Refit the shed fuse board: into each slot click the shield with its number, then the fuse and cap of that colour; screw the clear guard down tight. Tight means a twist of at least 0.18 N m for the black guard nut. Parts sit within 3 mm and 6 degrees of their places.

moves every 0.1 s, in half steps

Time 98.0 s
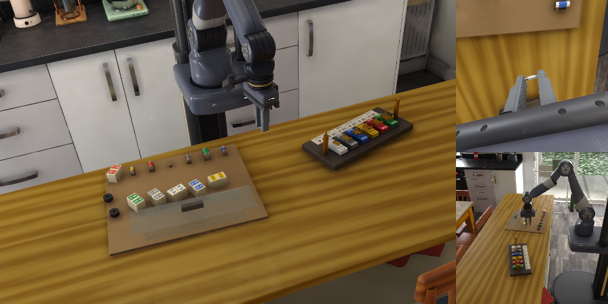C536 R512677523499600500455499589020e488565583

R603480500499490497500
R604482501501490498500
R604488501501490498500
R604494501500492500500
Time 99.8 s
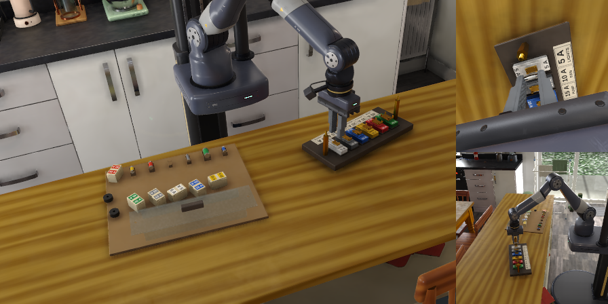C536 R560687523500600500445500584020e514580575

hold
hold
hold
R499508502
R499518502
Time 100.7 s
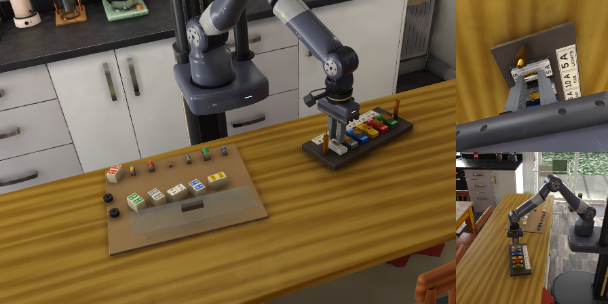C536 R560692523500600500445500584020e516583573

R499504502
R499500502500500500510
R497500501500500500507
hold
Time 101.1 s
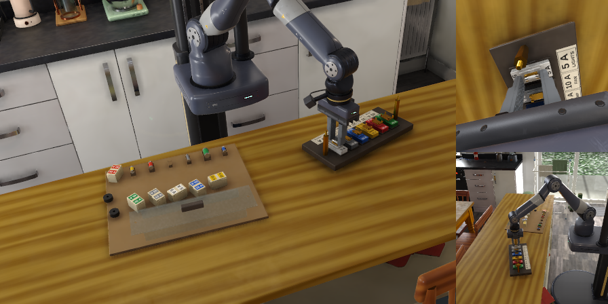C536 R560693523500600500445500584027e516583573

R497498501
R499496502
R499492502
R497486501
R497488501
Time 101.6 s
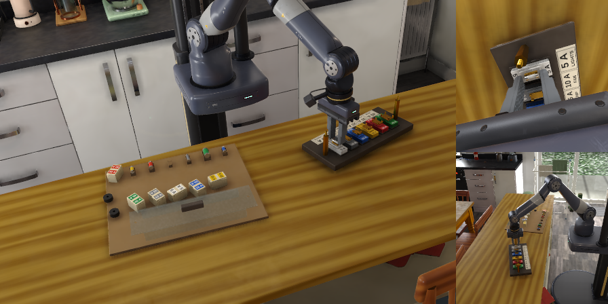C536 R560692523500600500445500584027e516583574

hold
hold
R499498502500500500481
hold
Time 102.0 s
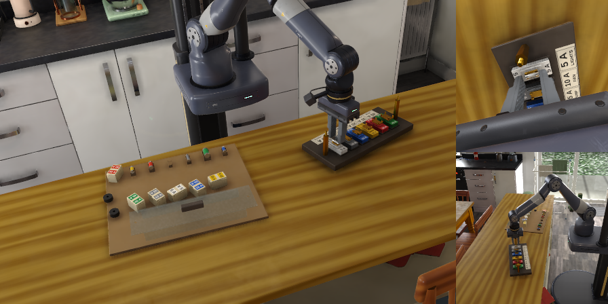C536 R560691523500600500445500584021e516582574

hold
hold
hold
hold
R497502501
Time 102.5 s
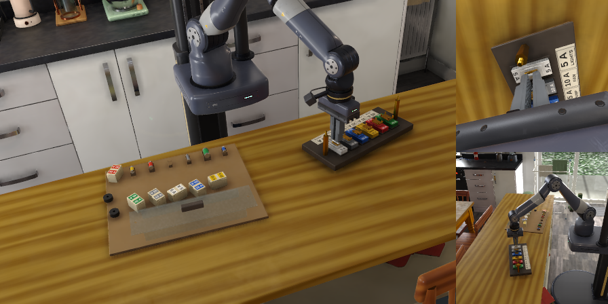C536 R560691523500600500445500584006e516582574

R497508501
R497514501
R497516501
R497520501
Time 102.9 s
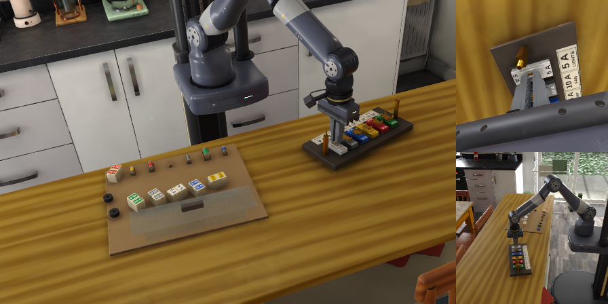C536 R560693523500600500445500584006e516583573

R496528502
R496532502
hold
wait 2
R496514502
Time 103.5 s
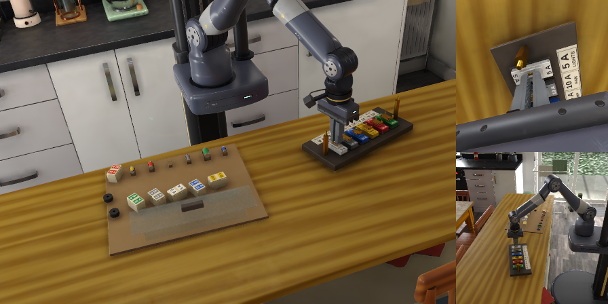C536 R560693523500600500445501584006e516583573

R496498502
R496492502
R499488502500500500521
hold
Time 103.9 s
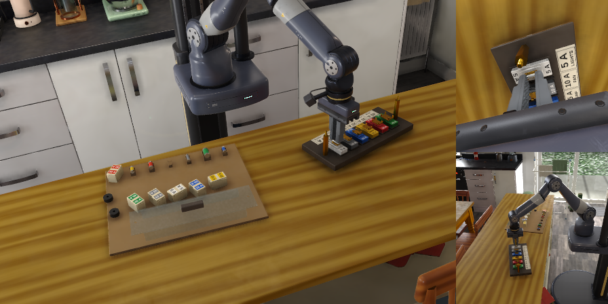C536 R560691523500600500445500584017e516583574

hold
hold
hold
R497504501
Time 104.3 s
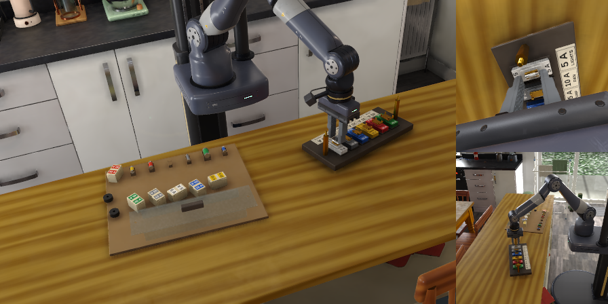C536 R560691523500600500445500584027e516583574

R497510501
hold
R497502501
R497500501498500499473
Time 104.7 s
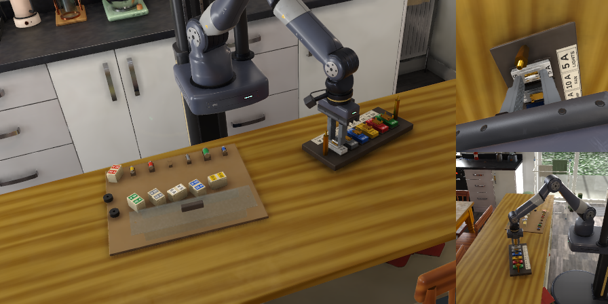C536 R560693523500600500445500584026e516583573

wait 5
R499496502
hold
hold
R499494502
hold
hold
R499494502501500498510
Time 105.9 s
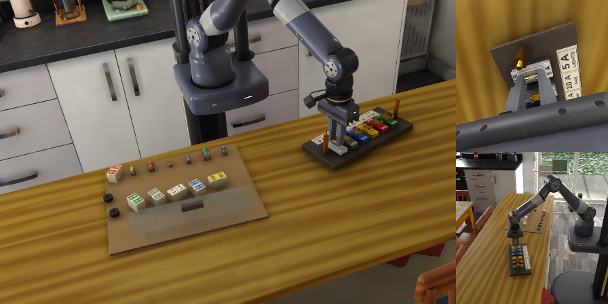C536 R560693523500600500445500584020e516583573

R499494502501500498508
R499494502500500500500
R496498502
R496490502
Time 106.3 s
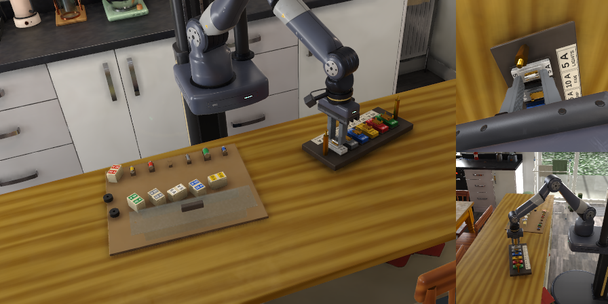C536 R560692523500600500445500584028e516583573

R497470501
R493446500
R482426502
R460422503
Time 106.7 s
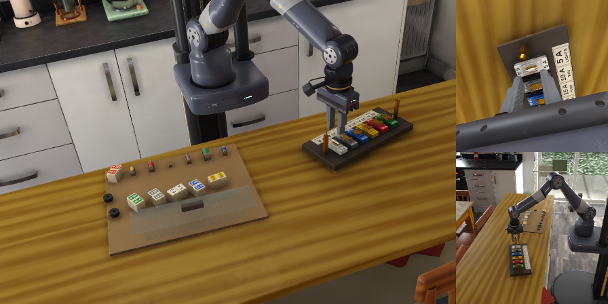C536 R559682523500600500445500584028e512578577

R431436503500502500500
R407456503500506500500
R392474504500508500500
R388490503500510500511
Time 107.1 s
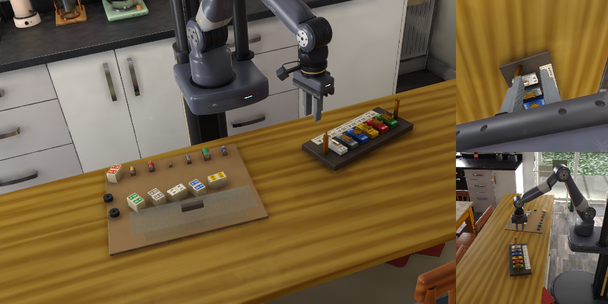C536 R541672524500600500448500586028e500568583

R387504505502512501500
R387510505502514501500
R390514504500516500500
R390516504499516502500
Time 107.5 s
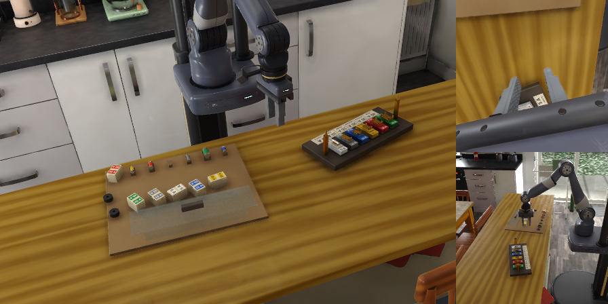C536 R516674524501600500458500591039e488564585

R390516504499516502500
R390516504500516500500
R390518504500514500500
R390518504501512503500
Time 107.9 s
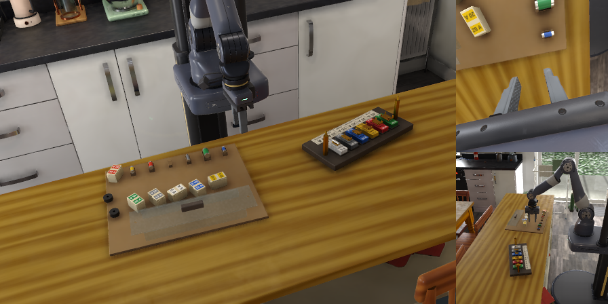C536 R492678525501600500469500595039e479562586

R391520502501512503500
R392524504499510502500
R392528504500508500500
R404530504
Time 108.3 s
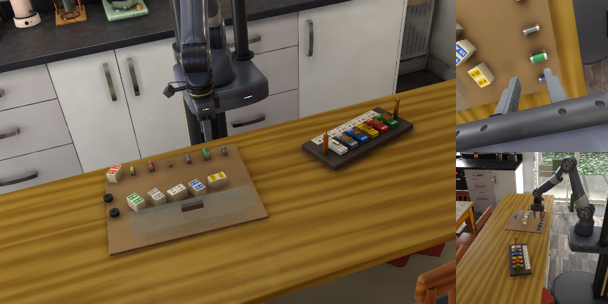C536 R468683526501600500476500597039e470563583

R420532502499502502500
R446532503
R470530502
R487520501
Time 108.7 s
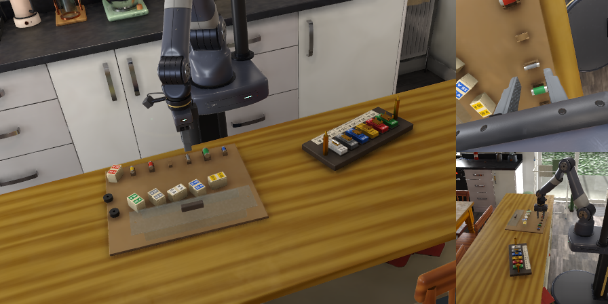C536 R455690526500600500477500597039e464566578

hold
hold
R500500500
hold
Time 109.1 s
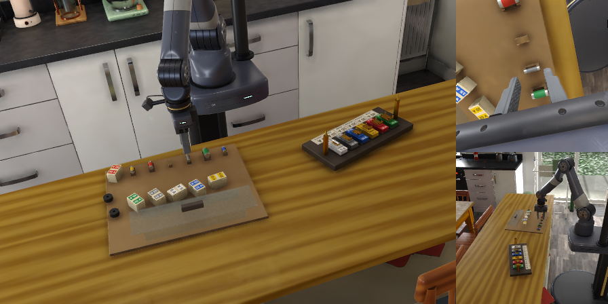C536 R455691526500600500477500597039e463566578

R500506500
R502518501500498500500
R502528501
R501528503
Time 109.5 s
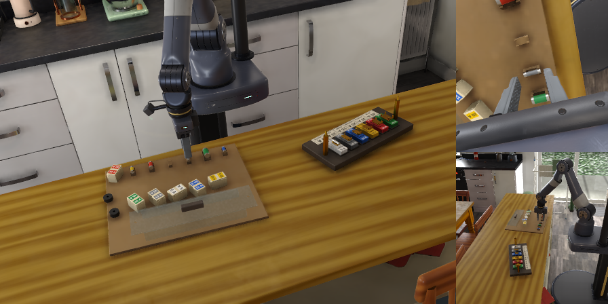C536 R455696526500600500476500597039e463568575

R499522502
R499518502
R500512500
hold
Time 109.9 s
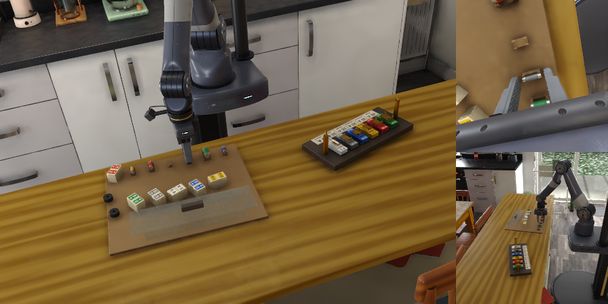C536 R455699526500600500476500597039e463570572

hold
R499500502
R499500502500500500461
hold
hold
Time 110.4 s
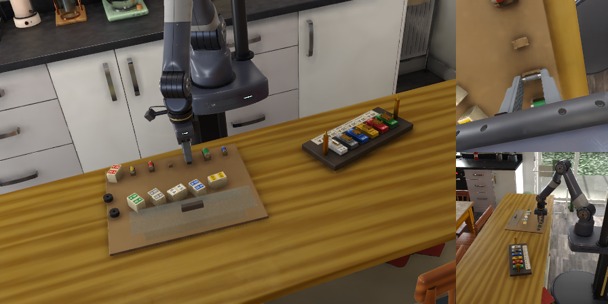C536 R455699526500600500476500597029e463570572

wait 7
R502500501
hold
R502500501
hold
hold
R503484502
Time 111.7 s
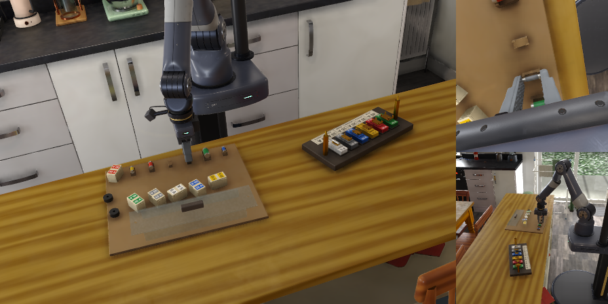C536 R455699526500600500476500597028e463570572

R511466502
R537458503
R565460502500498500500
R587464502500496500500
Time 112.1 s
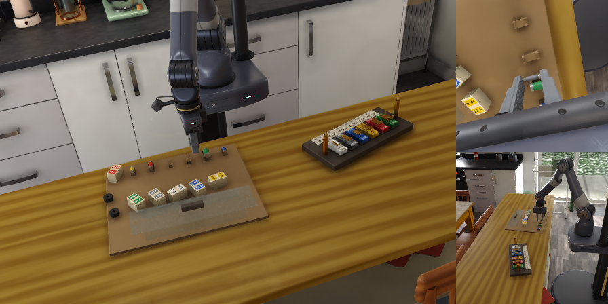C536 R463691526500600500476500597028e468566578

R600470501501494498500
R609474502501492498500
R610478503500490500500
R608482504500488500500
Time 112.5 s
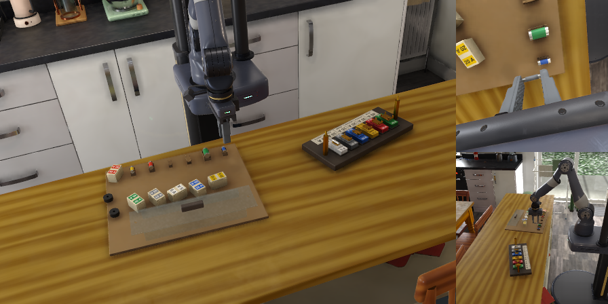C536 R486686527499600500470500595028e478564582

R606482503499486497500
R609482502499486497500
R608484504501486498500
R608484504501486498500
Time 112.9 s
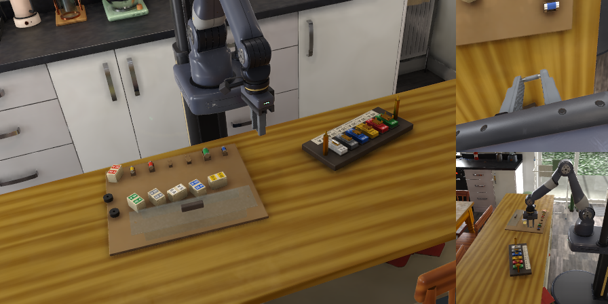C536 R510682527499600500460500592028e488565583

R606484503501486498500
R606484503498486499500
R608484504498488499500
R608486504501488498500
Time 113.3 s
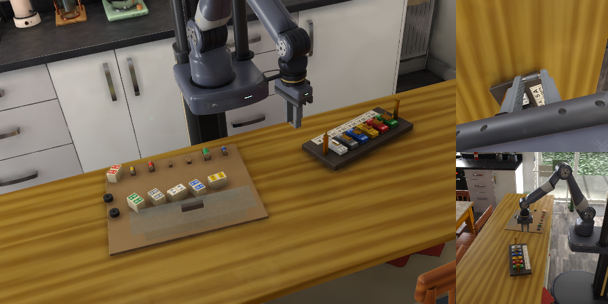C536 R534678528499600500451500587028e498568583

R608490504501490498500
R606496503499494497500
R603504503498494499500
R590516504
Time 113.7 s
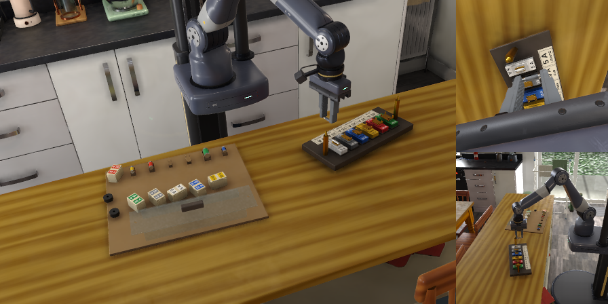C536 R558678528499600500446500584028e510574581

R573528502
R540534500
R516534501501500498500
R502522501
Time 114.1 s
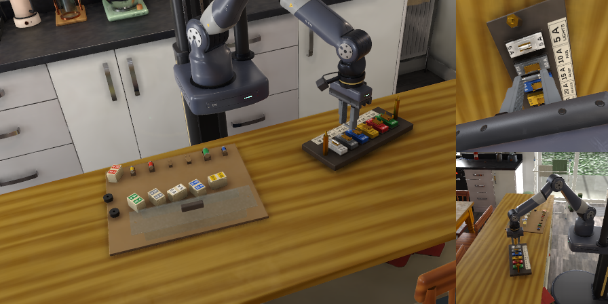C536 R569685529499600500445499584028e518581578

R499508502
R497502501
hold
hold
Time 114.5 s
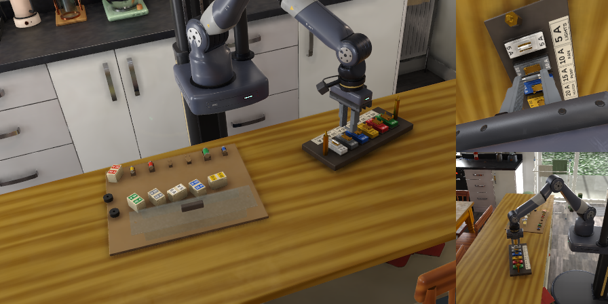C536 R569687529500600500445499584028e519582578

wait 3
R496496502
hold
R496498502
hold
hold
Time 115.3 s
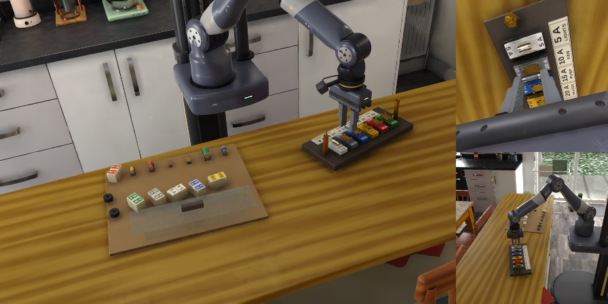C536 R569686529500600500445499584028e519582578

R497508501
R496518499
R496520499
R497516501
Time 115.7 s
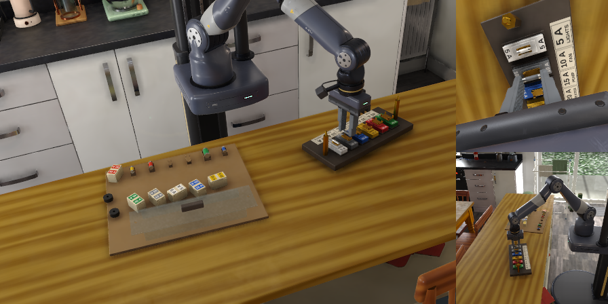C536 R569690529500600500445499584028e519583577

R499514502
R499512502
R499508502
R498508503
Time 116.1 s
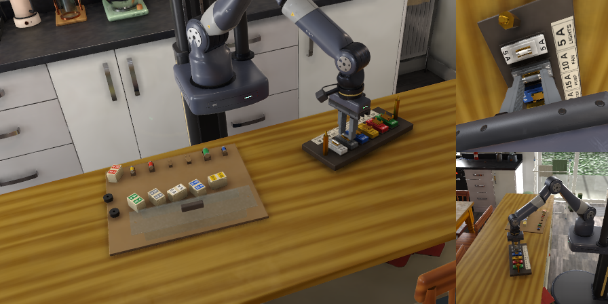C536 R569693529500600500445500584028e520584576

R496512502
R496516499
R497522501
R497526501
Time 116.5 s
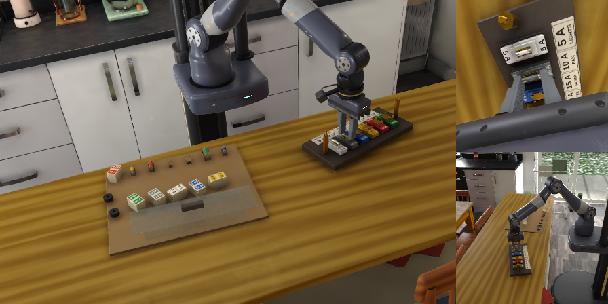C536 R569693529500600500445500584028e520584576

hold
R498526503500500500500
R498516503
R496506502
R496500502
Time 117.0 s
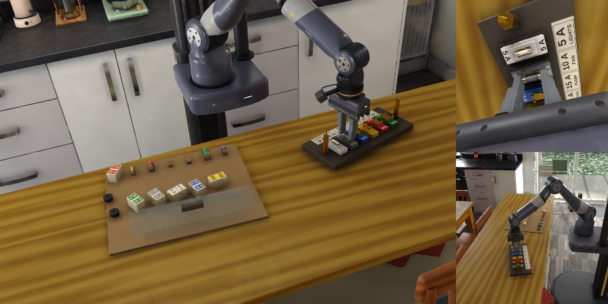C536 R569693529500600500445500584028e520584576

R497496501
R499494502
hold
hold
R499494502500500500510
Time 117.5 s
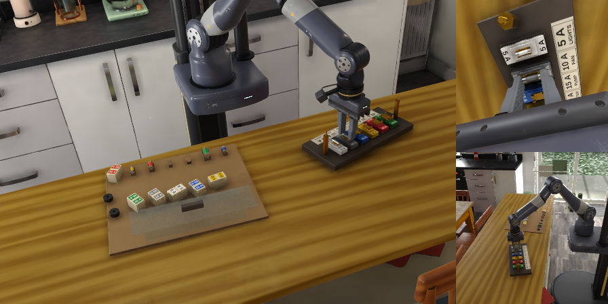C536 R569693529500600500445500584028e520584576

R499494502500500500508
hold
hold
R497490501
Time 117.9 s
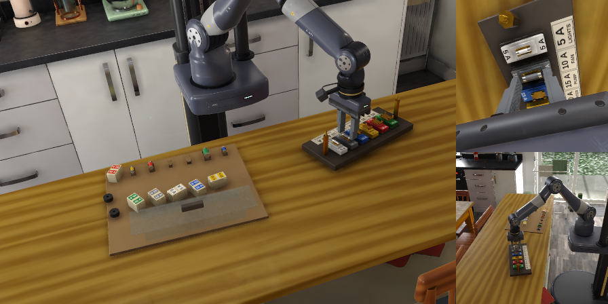C536 R569692529500600500445500584036e520584576

R497472501
R492454502
R482442502
R460446503500502500500
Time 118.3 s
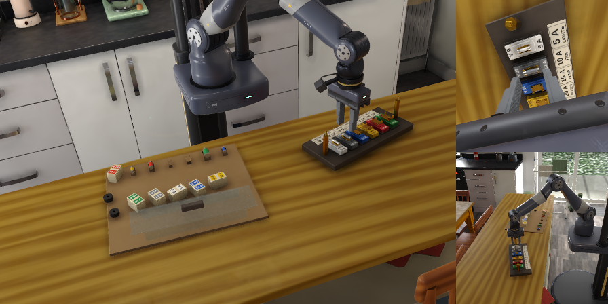C536 R567683529500600500445500584036e517580579

R431456503500504500500
R409470505500506500497
R399484505500510500497
R396496506500512500500
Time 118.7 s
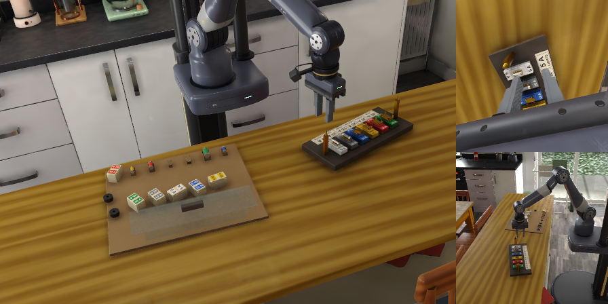C536 R549677529500600500450500586033e505570583

R396502506500514500500
R393506506500516500500
R396508506500518500500
R396510506500518500500
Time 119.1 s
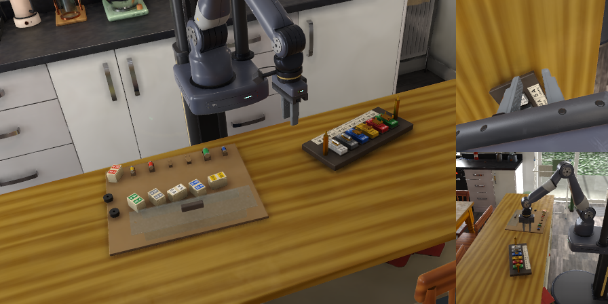C536 R527678531501600500460500592033e494565586

R394512505499518502500
R396514506501516503500
R396514506502514501500
R399516505500512500500
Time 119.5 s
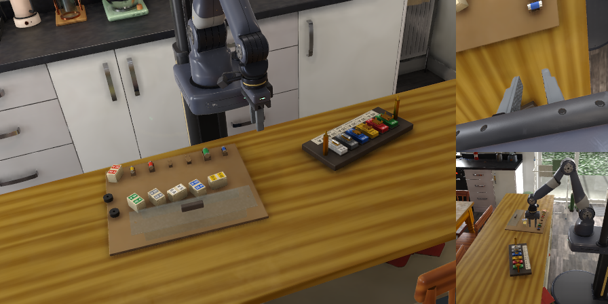C536 R504681532500600500472500596033e484562587

R401520505499510502500
R410526506
R427528505
R450528503
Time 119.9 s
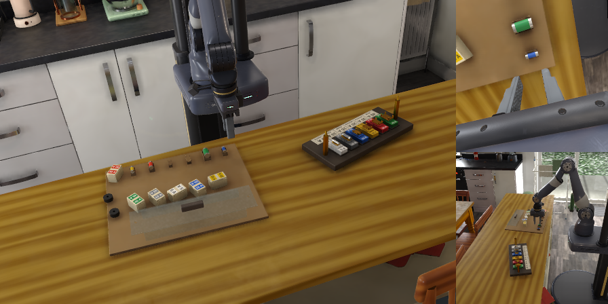C536 R485687533500600500477500597033e477562585

R473526501
R490520501
hold
hold
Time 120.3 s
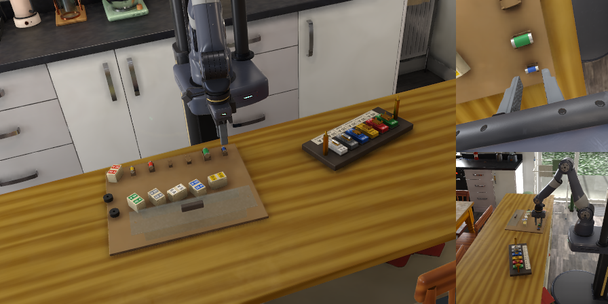C536 R481691533500600500476500597033e476564581

hold
hold
hold
R500500500
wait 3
R502512501
